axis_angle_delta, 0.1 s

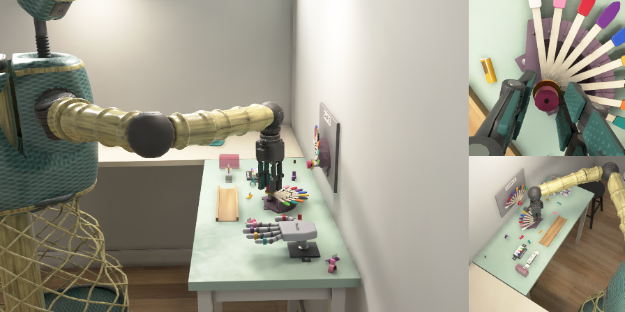R 675 -489 67, 0 0 -100, 42 -91 0, 35. Camera -6 -1924 677, 35 89 -31, 93 -37 -2

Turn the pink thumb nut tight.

position: 0.0 0.0 0.0; rotation: 0.00 0.00 1.00 25.5
